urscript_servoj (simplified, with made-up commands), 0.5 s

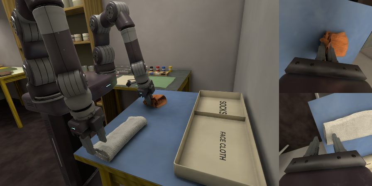R joints 20 18 24 126 28 17 -41, 320 -250 861, 1 14 -99, 10 98 14, 45. L joints -19 5 61 99 -48 29 56, 334 181 827, 4 37 -93, 12 92 37, 10. Torso joints 669. Base. Camera 657 -560 1188, -43 83 -35, 90 43 -9
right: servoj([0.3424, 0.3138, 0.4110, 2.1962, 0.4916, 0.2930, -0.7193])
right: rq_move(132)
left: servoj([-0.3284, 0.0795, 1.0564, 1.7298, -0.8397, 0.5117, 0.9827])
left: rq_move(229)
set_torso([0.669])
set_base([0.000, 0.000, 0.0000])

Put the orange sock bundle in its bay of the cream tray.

left: servoj([-0.2166, -0.0047, 0.8018, 1.8514, -0.6356, 0.6333, 0.6259])
left: rq_move(240)
set_base([0.000, 0.000, 0.0001])
